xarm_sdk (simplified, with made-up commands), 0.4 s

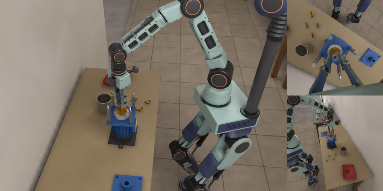R 490 -72 239, 0 0 -100, -44 90 0, 27. Base. Camera 649 969 1212, -19 -72 -66, -97 25 0
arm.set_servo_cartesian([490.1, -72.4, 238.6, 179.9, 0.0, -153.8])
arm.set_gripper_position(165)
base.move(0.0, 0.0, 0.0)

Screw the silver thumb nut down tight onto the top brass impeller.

arm.set_servo_cartesian([489.5, -74.4, 239.6, 180.3, -0.3, -168.8])
arm.set_gripper_position(259)
base.move(-0.1, 0.2, 0.0)
